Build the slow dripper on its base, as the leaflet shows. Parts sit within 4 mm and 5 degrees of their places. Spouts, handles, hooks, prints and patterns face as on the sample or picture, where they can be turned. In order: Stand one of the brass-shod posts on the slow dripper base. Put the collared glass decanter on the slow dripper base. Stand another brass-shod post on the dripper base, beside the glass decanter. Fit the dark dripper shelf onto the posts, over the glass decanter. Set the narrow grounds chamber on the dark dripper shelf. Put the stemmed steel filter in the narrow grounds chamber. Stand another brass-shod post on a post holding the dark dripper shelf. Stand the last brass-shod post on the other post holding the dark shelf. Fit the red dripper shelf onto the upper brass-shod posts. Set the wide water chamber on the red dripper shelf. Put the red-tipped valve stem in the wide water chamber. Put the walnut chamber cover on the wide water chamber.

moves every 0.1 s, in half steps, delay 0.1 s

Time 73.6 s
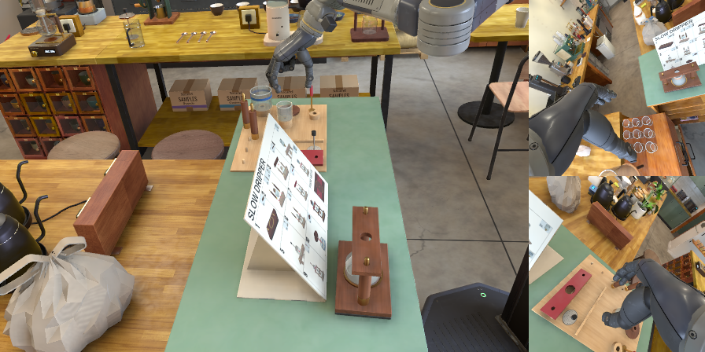C537 R507624513503600499400503497060t515509624i523584625m507584625r490540566l478539560e571573456 L595566345500600500597500523096t515512623i521394624m504394625r487393622l472396602e678563328

R483540601501496504500
R486552590501498504500
R490562568500498503500e476528562
R494566544500498503500e486528546
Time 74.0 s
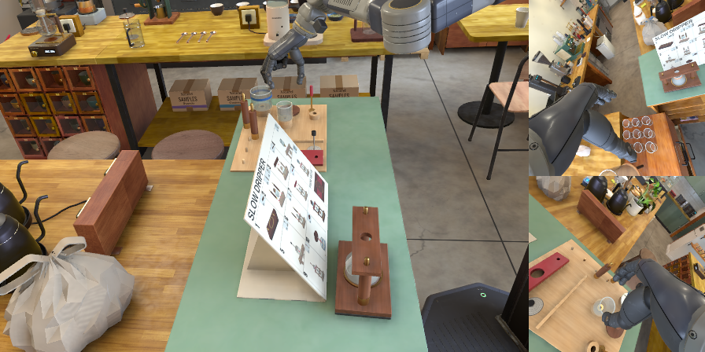C537 R503634534501600500400501494060t515509624i523584625m507584625r490540566l478539560e562579473 L595566345500600500597500523096t515512623i521394624m504394625r487393622l472396602e677563328

R498552521e497524523
R501534507
R501518501
R503510500
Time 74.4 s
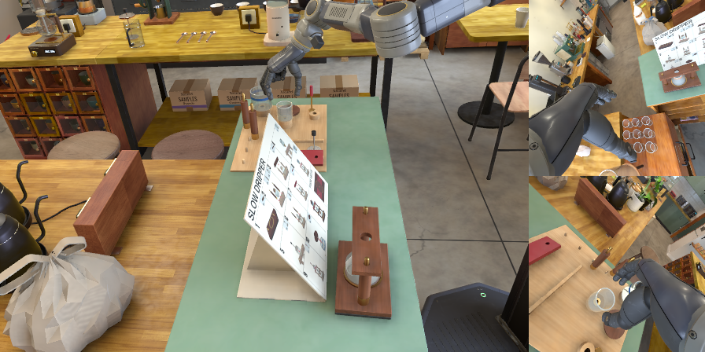C537 R502644538500600500400500493060t515509624i523584625m506584625r490540566l478539560e561582476 L595566345500600500597500523096t515512623i521394624m504394625r487393622l472396602e677563328

hold
hold
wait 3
R500500500
hold
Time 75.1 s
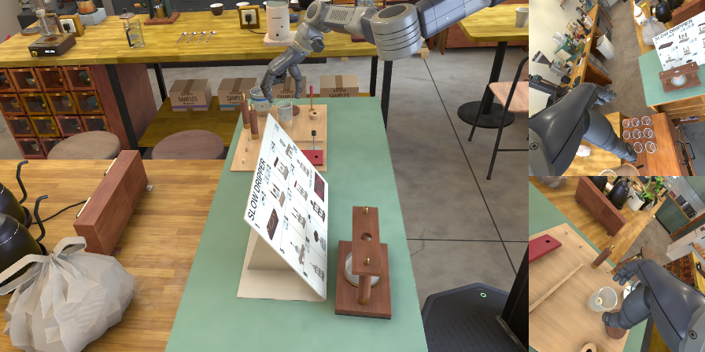C537 R502645538500600500400500493060t515509624i523584625m506584625r490540566l478539560e562583476 L595566345500600500597500523096t515512623i521394624m504394625r487393622l472396602e677563328

hold
hold
R504514502
R504530502499498501500t500505500i500496500m500496500
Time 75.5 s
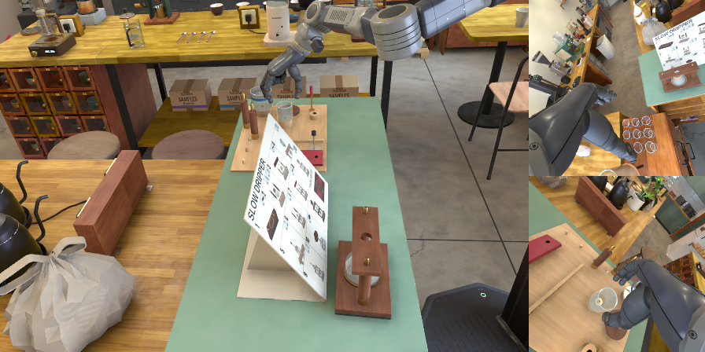C537 R502647537500600500400500493060t515509624i523584625m506584625r490540566l478539560e562584476 L595566345500600500597500523096t515512623i521394624m504394625r487393622l472396602e677563328

R503538500i500495500m500495500
R503536503t500505500i500495500m500495500
R501520501t500504500i500495500m500495500
Rt500504500i500495500m500495500
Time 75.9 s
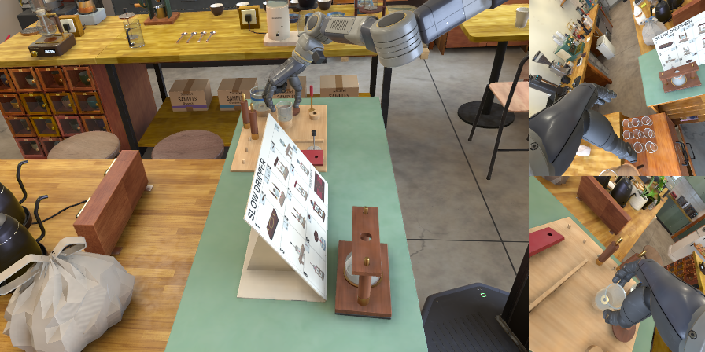C537 R502654537500600499400500492048t515515624i523578625m506578625r490540566l478539560e563588477 L595566345500600500597500523096t515512623i521394624m504394625r487393622l472396602e677563328

Rt500504500i500495500m500495500
Rt500504500i500495500m500495500
Rt500501500i501500500m499500500
Rt500507499i500498500m500498499r500500499l501500499
R503500503t501514497i499495499m500495498r500500497l501500497
